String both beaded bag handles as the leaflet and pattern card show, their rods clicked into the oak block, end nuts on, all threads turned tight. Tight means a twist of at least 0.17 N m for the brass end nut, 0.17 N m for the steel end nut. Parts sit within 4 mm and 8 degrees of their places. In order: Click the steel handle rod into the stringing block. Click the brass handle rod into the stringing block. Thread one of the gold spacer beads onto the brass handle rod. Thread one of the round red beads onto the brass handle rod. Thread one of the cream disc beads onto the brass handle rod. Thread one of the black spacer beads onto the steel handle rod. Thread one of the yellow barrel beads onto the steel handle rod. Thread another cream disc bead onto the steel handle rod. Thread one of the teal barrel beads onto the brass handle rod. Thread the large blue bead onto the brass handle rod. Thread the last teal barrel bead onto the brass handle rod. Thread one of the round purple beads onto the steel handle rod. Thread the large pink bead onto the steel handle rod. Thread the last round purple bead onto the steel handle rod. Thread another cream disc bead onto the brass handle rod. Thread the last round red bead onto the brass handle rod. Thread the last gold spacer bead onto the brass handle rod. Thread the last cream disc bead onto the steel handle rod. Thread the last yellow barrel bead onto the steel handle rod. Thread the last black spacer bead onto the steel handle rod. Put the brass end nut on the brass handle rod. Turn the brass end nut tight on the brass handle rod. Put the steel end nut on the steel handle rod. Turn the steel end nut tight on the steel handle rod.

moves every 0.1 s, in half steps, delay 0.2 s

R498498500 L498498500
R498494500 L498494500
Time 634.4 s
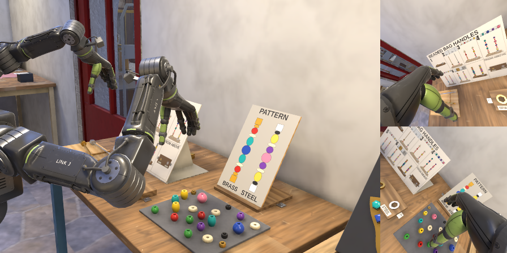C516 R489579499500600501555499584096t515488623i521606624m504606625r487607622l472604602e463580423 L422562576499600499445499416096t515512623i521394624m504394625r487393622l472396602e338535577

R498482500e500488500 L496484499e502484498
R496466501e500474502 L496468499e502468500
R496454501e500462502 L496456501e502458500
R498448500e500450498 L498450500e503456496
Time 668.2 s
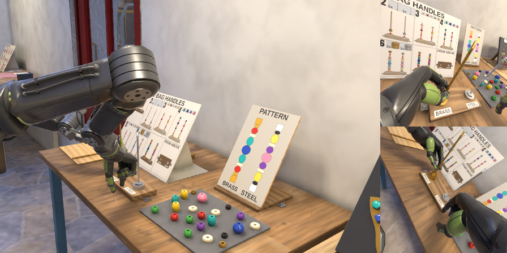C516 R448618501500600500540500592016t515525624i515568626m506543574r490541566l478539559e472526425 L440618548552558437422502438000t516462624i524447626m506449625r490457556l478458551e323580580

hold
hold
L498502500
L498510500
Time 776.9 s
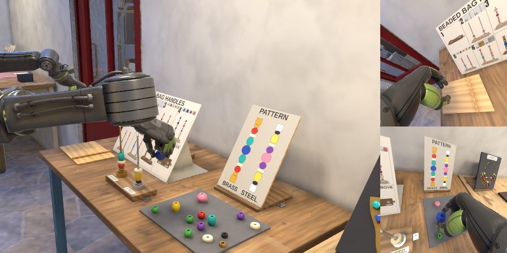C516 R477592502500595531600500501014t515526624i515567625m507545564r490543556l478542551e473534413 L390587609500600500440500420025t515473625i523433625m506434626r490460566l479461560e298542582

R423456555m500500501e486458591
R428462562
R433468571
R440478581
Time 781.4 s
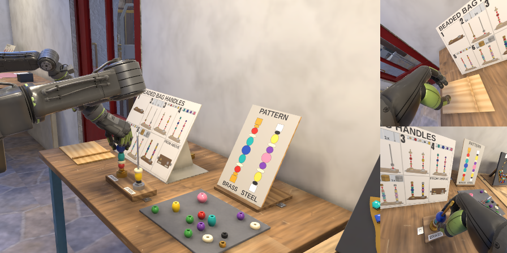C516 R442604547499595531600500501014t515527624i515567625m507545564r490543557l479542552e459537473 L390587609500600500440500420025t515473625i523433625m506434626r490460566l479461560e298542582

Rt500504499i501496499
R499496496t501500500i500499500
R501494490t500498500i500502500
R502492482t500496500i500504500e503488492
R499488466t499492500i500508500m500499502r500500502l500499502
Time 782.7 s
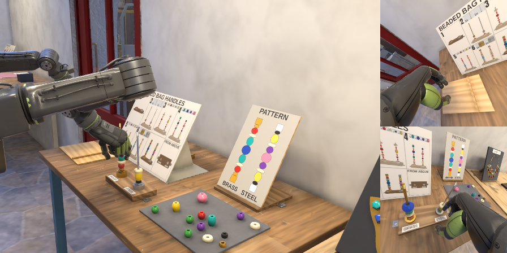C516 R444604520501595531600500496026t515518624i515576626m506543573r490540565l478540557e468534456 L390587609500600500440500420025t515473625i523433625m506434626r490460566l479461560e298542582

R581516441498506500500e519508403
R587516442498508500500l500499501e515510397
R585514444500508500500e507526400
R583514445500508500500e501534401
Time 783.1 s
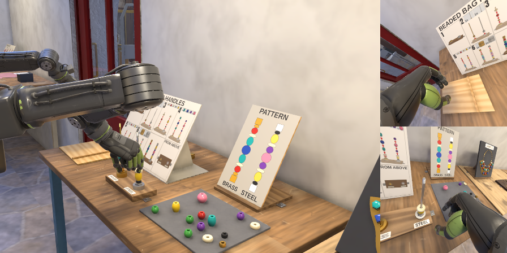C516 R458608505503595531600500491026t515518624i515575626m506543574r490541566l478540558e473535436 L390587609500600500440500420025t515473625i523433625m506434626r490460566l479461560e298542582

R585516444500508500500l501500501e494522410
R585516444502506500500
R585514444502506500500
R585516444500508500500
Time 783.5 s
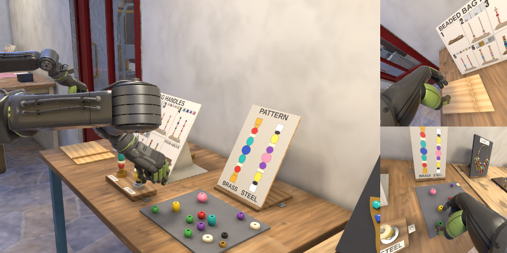C516 R477612493504595530599501485026t515518624i515575626m506543574r490541566l478539559e474541414 L390587609500600500440500420025t515473625i523433625m506434626r490460566l479461560e298542582

R586514446500508498500e483510450
R584514447500506498500e484508458
R582514447500506500500e485514460
R575518454500506500500e490518473
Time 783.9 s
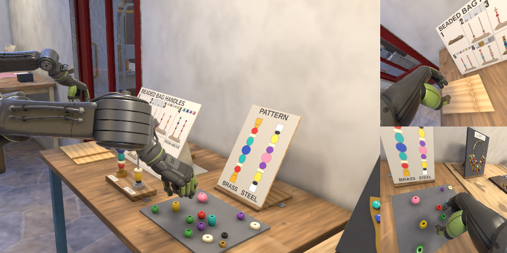C516 R497616481505595530598501480026t515518624i515575626m506543574r490541566l479540560e470544399 L390587609500600500440500420025t515473625i523433625m506434626r490460566l479461560e298543582

R558524464500506498500e496516488
R536520479
R515516492
hold
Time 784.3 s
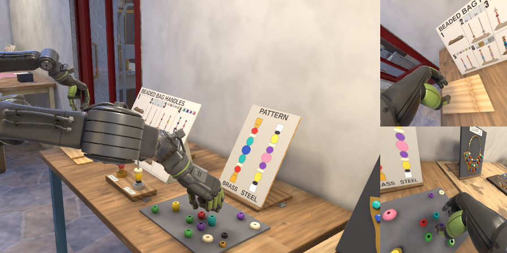C516 R513620471507595530597501476026t515518624i515575626m506543574r490541566l479540560e468547393 L390587609500600500440500420025t515473625i523433625m506434626r490460566l479461560e298542582

hold
hold
hold
hold
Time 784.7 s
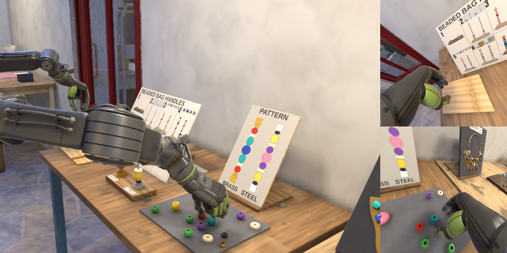C516 R516623470507595530597500476026t515518624i515575626m506543574r490541566l479540560e468547393 L390587609500600500440500420025t515473625i523433625m506434626r490460566l479461560e298542582

hold
R498498500
R496498503
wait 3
R500500502t500503500i500497500
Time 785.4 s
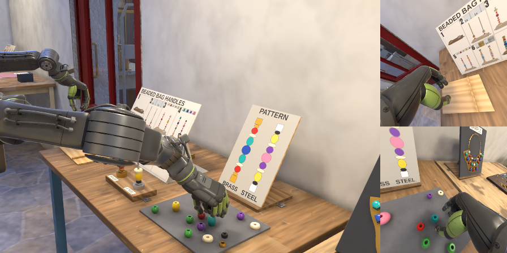C516 R515623471507595530597500475026t515518624i515575626m506543574r490541566l479540560e468547394 L390587609500600500440500420025t515473625i523433625m506434626r490460566l479461560e298542582

R501504506t501507499i501492499m500500498r500500498l500500498
R500512512t500502500i500497500m500501500r500499500l500499500
R502518516t500506499i500494499m500500499r500500499l500500499
R502524512t499499500i499502500m500500501r500500501l500500501
R499524508
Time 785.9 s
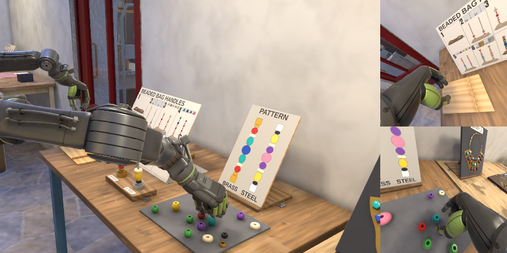C516 R516624472507595530597500476019t516523624i516570625m506543573r490540565l479539559e469548396 L390587609500600500440500420025t515473625i523433625m506434626r490460566l479461560e298542582

R500518502
R500510500
hold
hold
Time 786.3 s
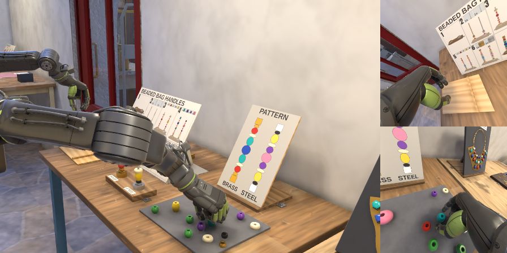C516 R516629474507595530597500476020t515522624i515572625m506543574r490540566l479539559e470550399 L390587609500600500440500420025t515473625i523433625m506434626r490460566l479461560e298542582

hold
Rt500504500i500496500
hold
Ri500496500
Rt500503500i500496500
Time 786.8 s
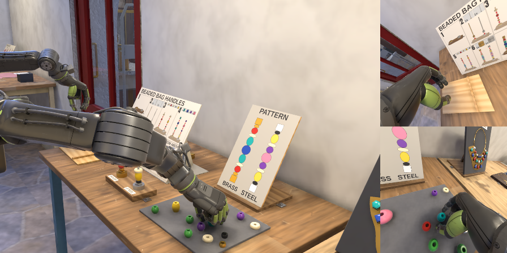C516 R516630474507595530597500476017t515525624i515569625m506543574r490540566l479539559e470550400 L390587609500600500440500420025t515473625i523433625m506434626r490460566l479461560e298542582

R498498500i500496500
Rt500503500i500496500
Rt500503500i500495500
Ri500495500
Rt500499500i500499500
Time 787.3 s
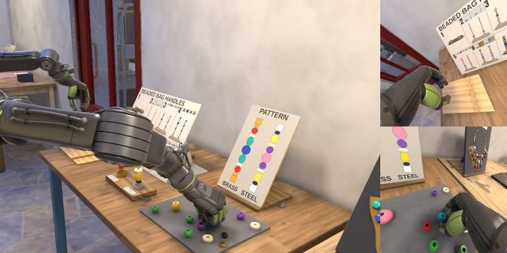C516 R516630474507595530597500476012t515528624i515565625m506543574r490540566l479539559e471550400 L390587609500600500440500420025t515473625i523433625m506434626r490460566l479461560e298542582

Rt500504499i501496498r500500499
Rt501509498i502491497m500500497r500500497l500500497
Rt501513497i502488497l501500497
Ri501490497m500500497r500500497
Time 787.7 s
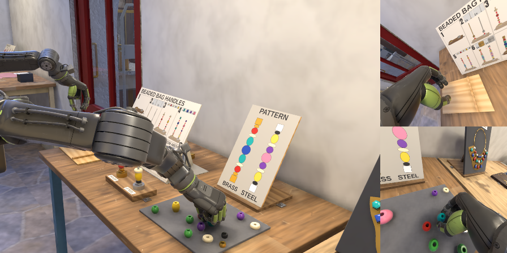C516 R516630474507595530597500476010t515528624i515563625m506543574r490540566l479539559e471550400 L390587609500600500440500420025t515473625i523433625m506434626r490460566l479461560e298542582

Ri501489497m500500497r500500497l501501498
Rt501512497m500500497l500500498
Rm500500497r500500497l500500498
Rm500500497r500500497l500500498
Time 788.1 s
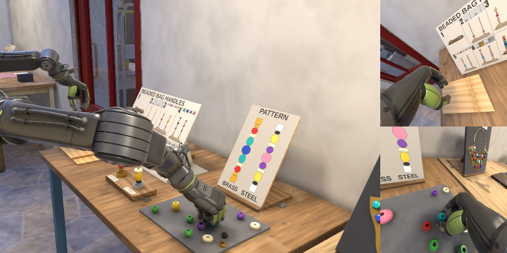C516 R516630474507595530597500476008t515530624i515562625m506544570r490540562l479540556e471550400 L390587609500600500440500420025t515473625i523433625m506434626r490460566l479461560e298542582

hold
Ri502488496m500500497r499501498l500501498
hold
hold
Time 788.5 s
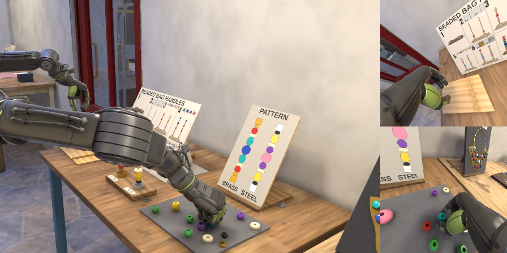C516 R516630474507595530597500476008t515530624i515562625m506544566r491540559l479540553e471550400 L390587609500600500440500420025t515473625i523433625m506434626r490460566l479461560e298542582

R498490498t501510497i502490497m500501498r500501499l500501499
R498478500t501509498i501491498
R491464505t501508498i501492498r500501499l500501499
R480452513i501493498r500501499e497480496 Le500500500
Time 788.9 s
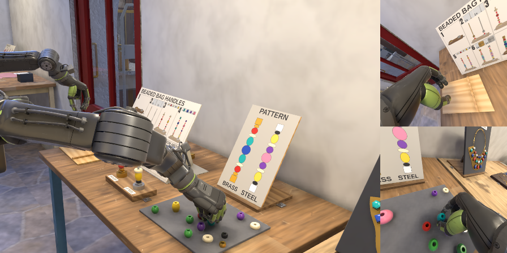C516 R516629474507595530597500475009t515529624i516562625m507544564r490541557l478541552e470550399 L390587609500600500440500420025t515473625i523433625m506434626r490460566l479461560e298542582

R461444525500496500500t501507498e500480502
R442440538500494500500e503478510
R432442547500494500500 Le500500500
R428442552500494500500i500494498e508478533
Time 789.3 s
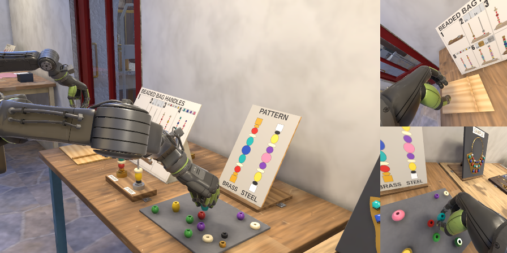C516 R510618479507595530597500477009t516529624i516562625m507545563r490542556l478542551e470547398 L390587609500600500440500420025t515473625i523433625m506434626r490460566l479461560e298542582

R426444550500494502500m500500501e509476537
R426438550500492500500e509472541
R426440550500492500500e510472547
R428444550500492502500e507468554
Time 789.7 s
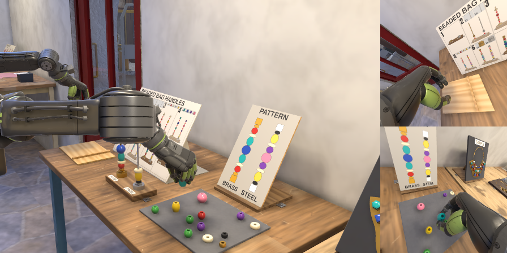C516 R494606490506595531598500482009t516530624i515562625m507545563r490542556l478542551e472542404 L390587609500600500440500420025t515473625i523433625m506434626r490460566l479461560e298542582

R428442550500492502500
R428442548500494500500
R426442550500494500500
R428442550500492500500e493458570
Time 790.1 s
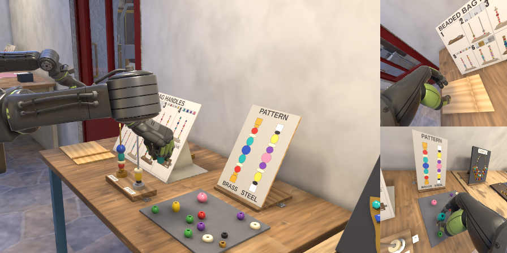C516 R478593501504595531599500487009t516530624i515563625m507545564r490542556l478542551e473535416 L390587609500600500440500420025t515473625i523433625m506434626r490460566l479461560e298542582

R428440550500492500500e487454570
R428442550500494500500t500506499r500500501l501499501e483458573
R432452553500494502500e478464576
R437460559500492500500
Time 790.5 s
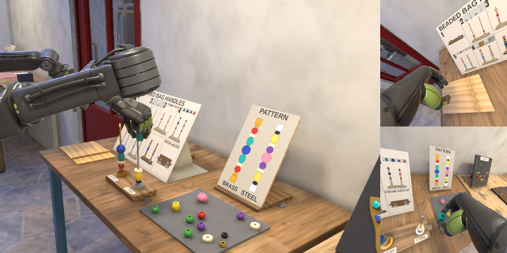C516 R459579514502595531600500493009t516530624i515563625m507545564r490542556l478542551e471524435 L390587609500600500440500420025t515473625i523433625m506434626r490460566l479461560e298542582

R443478570500492500500
R450496581500492502500
R462508580500494502500
R471512570502496500500e471506568
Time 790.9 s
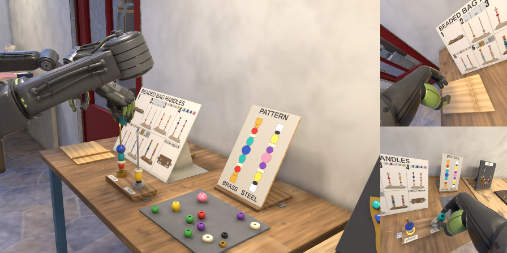C516 R447574527500595530600500498009t515529624i515562625m507545564r490542557l479541552e466520449 L389587609500600500440500420025t515473625i523433625m506434626r490460566l479461560e298542582

R484508547e478500543
R493502525502498500500
R499498508
hold
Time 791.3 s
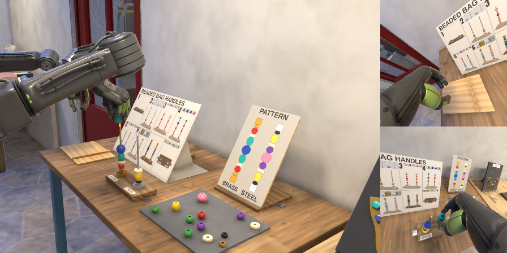C516 R442576541500595530600500500009t515529624i515562625m507545564r490542557l479541552e460521463 L389587609500600500440500420025t515473625i523433625m506434626r490460566l479461560e298542582

hold
hold
hold
R499498496
R499498494
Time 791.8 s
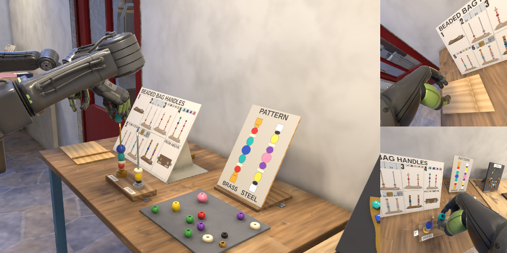C516 R442576542499595531600500501009t515529624i515562625m507545564r490542557l479541552e460521464 L390587609500600500440500420025t515473625i523433625m506434626r490460566l479461560e298542582

R501498494
R501498494
hold
hold
hold
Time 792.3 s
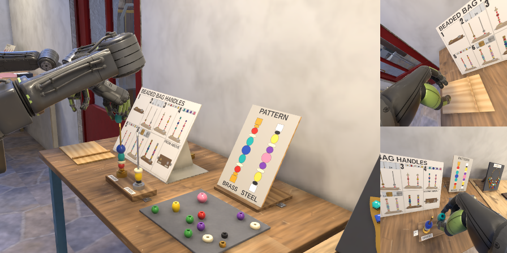C516 R442577542499595531600500501009t515529624i515562625m507545564r490542557l479541552e460521464 L390587609500600500440500420025t515473625i523433625m506434626r490460566l479461560e298542582

R499498510
R501498522
R501500522
R498500518
R499502510
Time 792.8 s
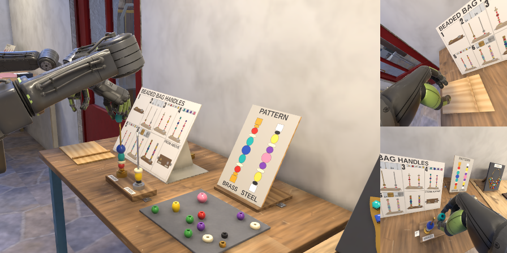C516 R442577545499595531600501501009t515529624i515562625m507545564r490542557l479541552e459522467 L390587609500600500440500420025t515473625i523433625m506434626r490460566l479461560e298542582

R500504502
R500508498
R500510498
R499510496
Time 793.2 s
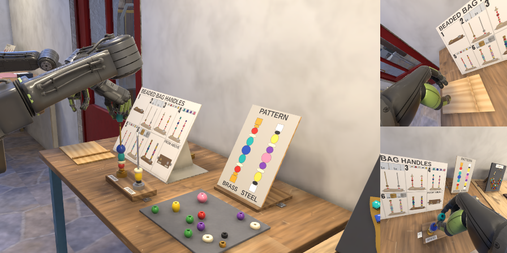C516 R442578548499595531600500501009t515529624i515562625m507545564r490542557l479541552e458522468 L389587609500600500440500420025t515473625i523433625m506434626r490460566l479461560e298542582

R499508496
hold
R500500498
hold
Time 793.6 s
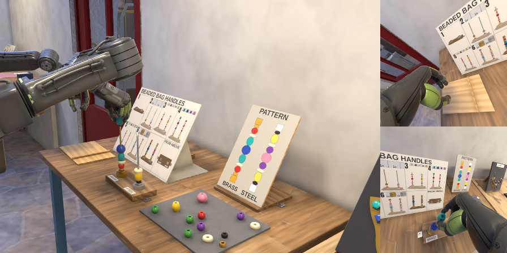C516 R442580548499595531600501501009t515529624i515562625m507545564r490542557l479541552e458524469 L390587609500600500440500420025t515473625i523433625m506434626r490460566l479461560e298542582

hold
R501508496
R499522496
R499544496t499507498
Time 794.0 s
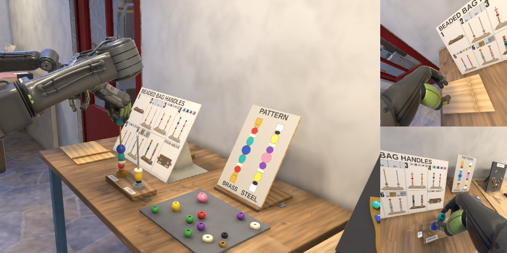C516 R442581548499595531600500501009t515529624i515562625m507545564r490542557l479541552e458524469 L390587609500600500440500420025t515473625i523433625m506434626r490460566l479461560e298542582

R499560496e502528512
R500558498
R500548498
R499528496
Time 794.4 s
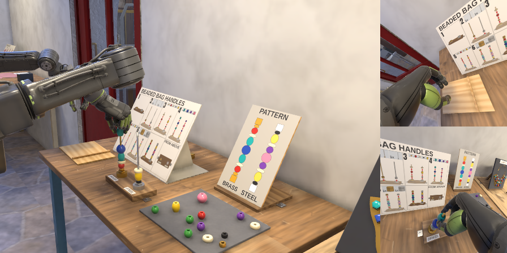C516 R442592548499595531600500501009t514530624i515562625m507545564r490542557l479541552e459528470 L390587609500600500440500420025t515473625i523433625m506434626r490460566l479461560e298542582

R499514496
hold
hold
Rt502507498
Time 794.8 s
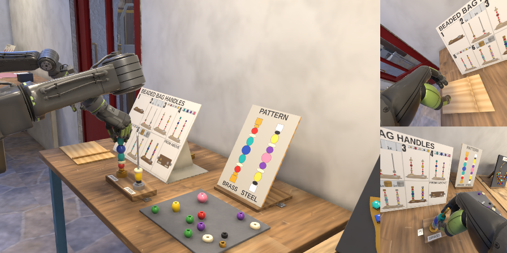C516 R442598548499595531600501501009t514530624i515563625m507545564r490542557l479541552e459533472 L390587609500600500440500420025t515473625i523433625m506434626r490460566l479461560e298542582

hold
Rt501505499i501496499
Rt499502500i500498500
R499496496t499499500i500501500
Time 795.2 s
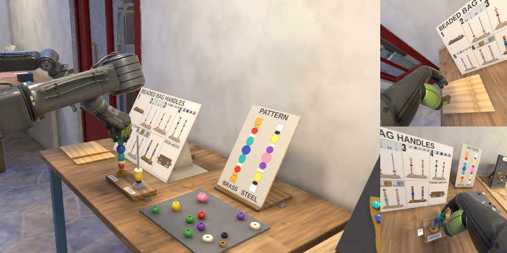C516 R442598548499595531600501501009t515530624i515563625m507545564r490542557l479541552e459533472 L390587609500600500440500420025t515473625i523433625m506434626r490460566l479461560e298542582

R501494490t499497500i500503500
R500492482t500495500i500505500
R499488466t500493500i500507500m500501503r500499504l500499503
R499488450t501496500m500499507
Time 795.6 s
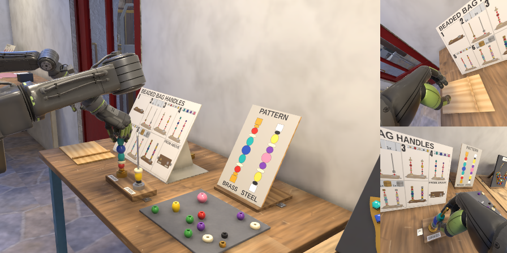C516 R442597547499595531600500501013t514527624i515565625m507545564r490542557l479541552e459532471 L390587609500600500440500420025t515473625i523433625m506434626r490460566l479461560e298542582

R498496428m500498508e521488459
R498506409m500499506r500500502l500500502e525490448
R499512399m500500502r500500502e527496442
R503516399m500500502l500500502
